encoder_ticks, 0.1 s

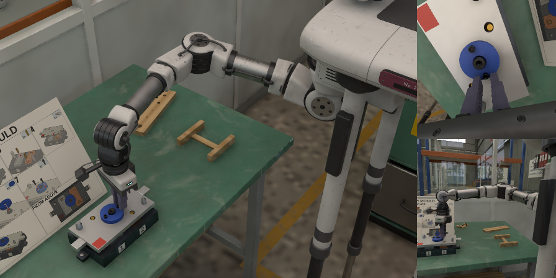R joints -15 100 -96 88 -80 84 23, 539 484 889, 1 1 -100, 98 -20 1, 15. Torso joints 604. Base. Camera -254 1119 1935, 48 -60 -64, -78 -62 0
1881,3187,950,3047,1137,3000,2307,15,604,0,0,2048

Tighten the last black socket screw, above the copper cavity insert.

1884,3172,965,3041,1124,3012,1971,15,604,0,0,2048
